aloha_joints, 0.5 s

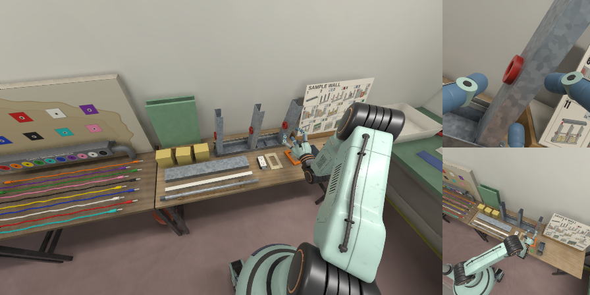R joints 41 60 110 -38 -88 96, 551 -304 151, 100 -6 0, -6 -100 0, 61, tips 0 -39 147, 33 19 147, -34 19 147. Torso joints 311. Base. Head -12 50. Camera 45 194 759, 63 -13 -77, -21 -98 0
[0.720, 1.045, 1.927, -0.661, -1.528, 1.676, 0.43, 0.000, -0.039, 0.147, 0.033, 0.019, 0.147, -0.034, 0.019, 0.147, 0.311, 0.000, 0.000, 0.000, -0.208, 0.874]

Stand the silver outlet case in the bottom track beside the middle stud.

[0.740, 0.874, 2.011, -0.573, -1.193, 1.562, 0.66, 0.000, -0.055, 0.147, 0.047, 0.027, 0.147, -0.048, 0.027, 0.147, 0.311, 0.000, 0.000, 0.000, -0.208, 0.874]
